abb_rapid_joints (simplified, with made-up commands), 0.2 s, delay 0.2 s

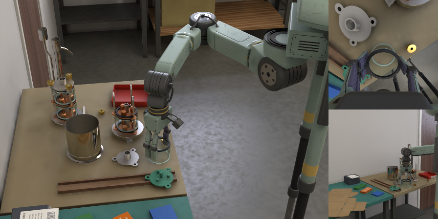R joints 44 91 -94 129 -92 86 -77, 578 128 39, 0 0 -100, -32 -95 0, 74. Torso joints 580. Base. Camera 267 1300 1026, 20 -80 -57, -97 -24 0
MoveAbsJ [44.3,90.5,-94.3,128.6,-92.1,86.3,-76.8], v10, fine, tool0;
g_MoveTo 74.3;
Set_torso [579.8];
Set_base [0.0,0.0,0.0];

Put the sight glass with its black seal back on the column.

g_MoveTo 69.0;
Set_base [0.0,0.1,0.0];
